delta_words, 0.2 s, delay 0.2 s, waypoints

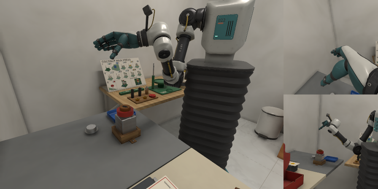R -143 30 561, -73 53 -43, -65 -36 67, 96, tips 15 -12 123, 21 106 124, 4 106 125, -13 107 122, -28 104 102. Camera 387, 0 35 94, 100 -1 0

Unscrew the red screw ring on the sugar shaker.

R right 25 up 5 away 25 tipaway 7 cw 6 tipright 13t500500500
